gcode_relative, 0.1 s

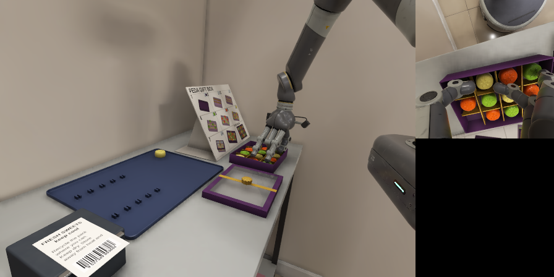R 356 -448 852, 3 5 -100, 43 90 6, 34, tips 0 -30 158, 30 113 166, 0 27 160, -30 113 167. Base. Camera 328 464 1156, 32 -90 -29, -94 -35 6

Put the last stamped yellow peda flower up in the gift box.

G91 G1 X0.1 Y-0.1 Z2.0 A0.0 B0.0 C0.0 S34.8
M100 (index) 0.0 1.8 -1.7
M100 (ring) 0.0 2.0 -1.9
